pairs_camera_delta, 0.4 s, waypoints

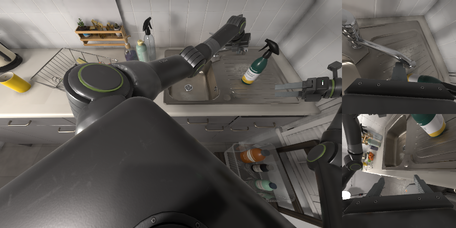R 468 -100 496, -73 -6 68, 66 20 73, 82. L 403 -375 681, 56 8 82, 79 25 -56, 0. Camera 572, 0 -46 -89

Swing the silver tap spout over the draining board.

R: position x=+1 y=+1 z=+0 rotation rx=+0.0 ry=-0.1 rz=+0.0 | L: position x=-1 y=+1 z=-3 rotation rx=+0.2 ry=+0.3 rz=-0.1 grip=+1
